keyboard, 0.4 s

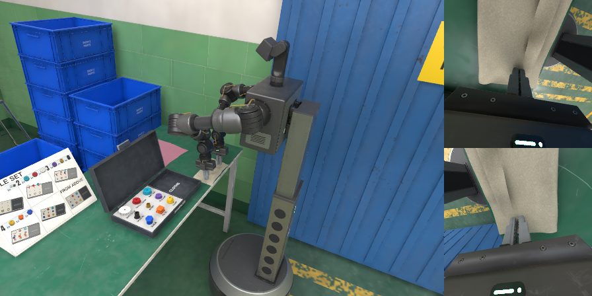R 66 1030 1602, 9 99 -4, -91 10 41, 6. L -11 1030 1433, 9 99 -4, 91 -10 -41, 2. Base. Camera 1845, 4 50 87, 100 -8 0

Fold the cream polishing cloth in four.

R> a5 f1 w2 i1 j2 z13 L> a5 w3 i1 j2 z17
